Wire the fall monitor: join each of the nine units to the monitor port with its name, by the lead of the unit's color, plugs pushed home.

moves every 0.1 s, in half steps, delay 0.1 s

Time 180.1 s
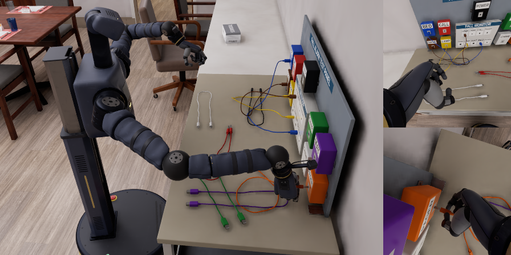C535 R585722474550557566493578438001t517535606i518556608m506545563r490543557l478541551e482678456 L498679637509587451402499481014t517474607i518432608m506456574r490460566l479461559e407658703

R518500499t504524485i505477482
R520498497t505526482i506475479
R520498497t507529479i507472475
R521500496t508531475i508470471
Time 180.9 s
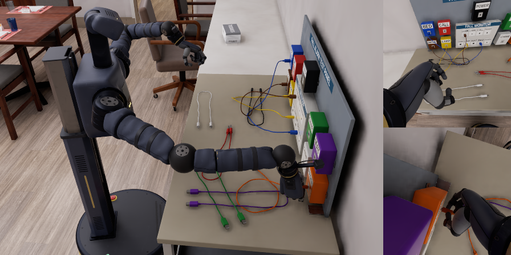C535 R590722473550557566493578438000t514538605i518559609m506545563r490543556l478542551e487677462 L498679637509586451402500481014t517474607i518432608m506456574r490460566l479461559e407658703

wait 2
R512504494
hold
R508502496
R502500497
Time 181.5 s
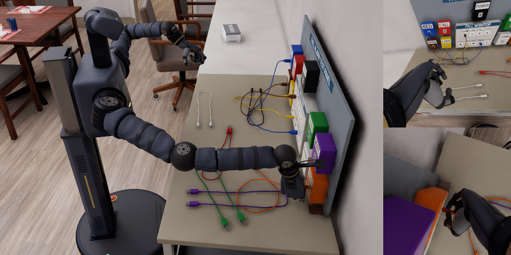C535 R590722473550557566493578438000t513538605i518559609m506545563r490543556l478542551e488676464 L498679637509586451402500481014t517474607i518432608m506456574r490460566l479461559e407658703

R500500500t505517489i504480487
Rt500499500i500499500
Rt500498500i500501500
Rt499497500i499503500
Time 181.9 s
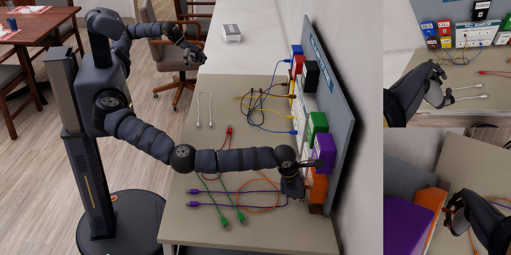C535 R590722473550557565493578438000t513537606i518559609m506545563r490543556l478542551e487676462 L498679637509587451402499481014t517474607i518432608m506456574r490460566l479461559e407658703

R502500501t500497500i500504500
Rt500497500
Rt500497500m500500501r500500501
Rt502498500i499500499m500499505r500500503l500498504
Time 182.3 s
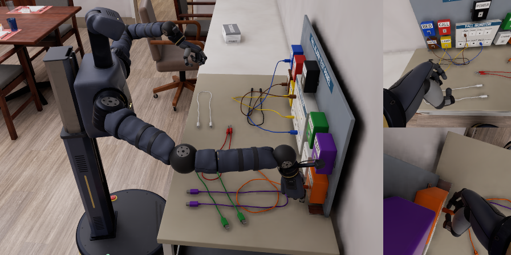C535 R591722473550557566493578438005t513534605i518563609m506545563r490543556l478542551e487676462 L499679637509587451402499481014t517474607i518432608m506456574r490460566l479461559e407658703

R492500501500504500500t503499501m500498507r500500504l500499503
R476502505499508494500t504500501i500499499m500499507r500498506l501497504
R468504506499510492500m500500506r500499504l501498503
R465504506500510493500m500501504l501499503
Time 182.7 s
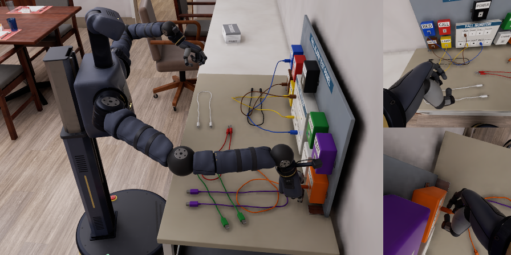C535 R589722474553556564493578438006t516532606i518563609m506543569r490542561l478540555e484678458 L499679637509587451402499481014t517474607i518432608m506456574r490460566l479461559e407658703

R475502506501508496500m500500502r500500502l500500502
R488502503500504497500m500500502
R499500502l500500501
Rr500499501l500500501
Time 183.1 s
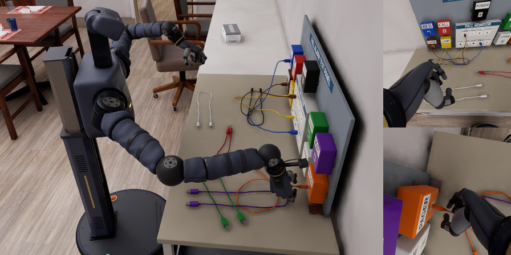C535 R583722475559554561492578438006t517532606i518563608m506543573r490541564l479538558e477679451 L498679637509587451402499481014t517474607i518432608m506456574r490460566l479461559e407658703

Rt500504500i500494500r500499502l500501501
hold
Rt500504500i501494499
Ri501494499
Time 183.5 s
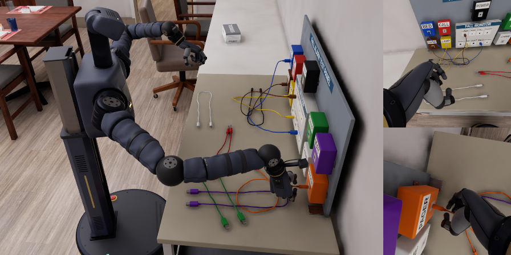C535 R584722475559554561492578438001t517535606i518558609m506543574r490540566l478539559e477679451 L498679637509587451402499481014t517474607i518432608m506456574r490460566l479461559e407658703

Ri501494499
Rt500501500i500497500
Rt500502500i500501500
Rt500504500
Rt500505499
Rt500505499
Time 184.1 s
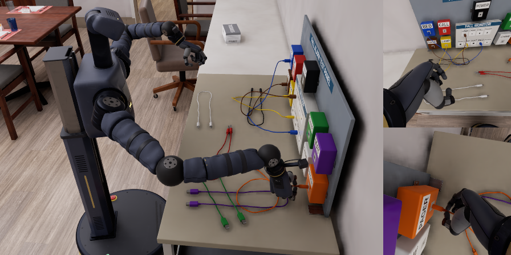C535 R583722475559554561492578438000t517539607i519556609m506543574r490540566l478539559e477679451 L498679637509587451402499481014t517474607i518432608m506456574r490460566l479461559e407658703

Rt500505499i500499499
hold
Rt501502499
Rt502510493i502489493m500500498r500500498l500500499
Rt503517488i504483488m500500497r500500497l501500497
